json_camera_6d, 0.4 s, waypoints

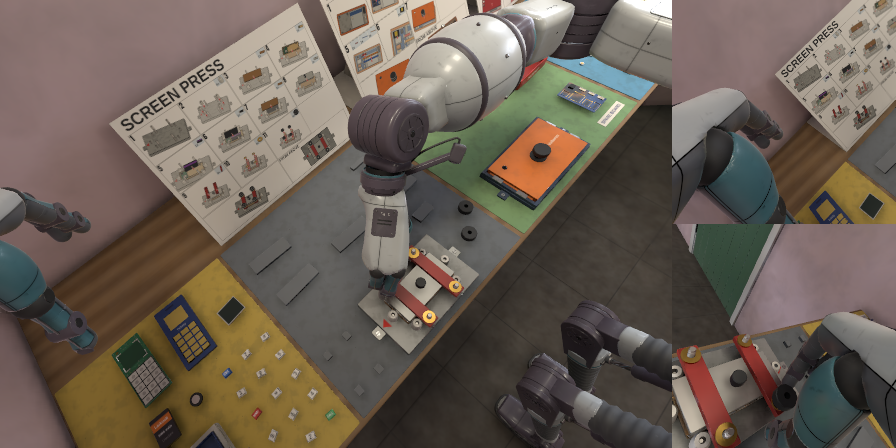R 92 79 605, 10 47 88, -19 88 -45, 23, tips 21 29 153, 22 92 156, 9 54 92. L -281 57 371, 10 47 88, 43 77 -47, 119, tips 21 14 152, 30 -130 154, 6 -130 154. Camera 648, -10 -47 -88
{"right": {"position": [0.092, 0.079, 0.605], "rotation": [0.977, 0.117, -0.177, -0.185, 0.875, -0.447], "gripper": 0.023, "thumb": [0.021, 0.029, 0.153], "index": [0.022, 0.092, 0.156], "middle": [0.009, 0.054, 0.092]}, "left": {"position": [-0.281, 0.057, 0.371], "rotation": [0.896, -0.426, 0.126, 0.432, 0.772, -0.466], "gripper": 0.119, "thumb": [0.021, 0.014, 0.152], "index": [0.030, -0.130, 0.154], "middle": [0.006, -0.130, 0.154]}}

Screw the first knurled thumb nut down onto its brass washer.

{"right": {"position": [0.088, 0.075, 0.607], "rotation": [0.977, 0.124, -0.176, -0.191, 0.875, -0.445], "gripper": 0.009, "thumb": [0.021, 0.029, 0.153], "index": [0.021, 0.083, 0.154], "middle": [0.009, 0.054, 0.092]}, "left": {"position": [-0.280, 0.055, 0.371], "rotation": [0.896, -0.426, 0.126, 0.432, 0.772, -0.466], "gripper": 0.119, "thumb": [0.021, 0.013, 0.152], "index": [0.030, -0.130, 0.154], "middle": [0.006, -0.130, 0.154]}}
